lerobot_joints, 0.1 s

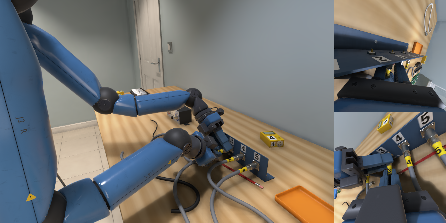R joints -6 -12 111 7 -42 30, 544 -147 891, 83 17 -54, -16 -84 -52, 11. L joints -23 32 60 42 -73 -169, 590 -152 891, 5 -72 -70, -13 -70 71, 25. Torso joints 695. Base. Camera 92 -556 1262, 51 79 -34, 82 -56 -5
{"right_j1.pos": -6.2, "right_j2.pos": -11.7, "right_j3.pos": 111.0, "right_j4.pos": 6.7, "right_j5.pos": -42.1, "right_j6.pos": 29.8, "right_grip.pos": 11, "left_j1.pos": -22.6, "left_j2.pos": 31.9, "left_j3.pos": 60.5, "left_j4.pos": 42.1, "left_j5.pos": -73.3, "left_j6.pos": -169.5, "left_grip.pos": 26, "t1.pos": 694.6, "forward.pos": 0.0, "left.pos": 0.0, "turn_left.pos": 0.0}

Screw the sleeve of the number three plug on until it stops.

{"right_j1.pos": -6.1, "right_j2.pos": -11.6, "right_j3.pos": 110.8, "right_j4.pos": 7.0, "right_j5.pos": -42.0, "right_j6.pos": 29.5, "right_grip.pos": 10, "left_j1.pos": -22.6, "left_j2.pos": 31.6, "left_j3.pos": 61.1, "left_j4.pos": 42.1, "left_j5.pos": -73.6, "left_j6.pos": -169.2, "left_grip.pos": 26, "t1.pos": 694.6, "forward.pos": -0.1, "left.pos": 0.0, "turn_left.pos": 0.0}
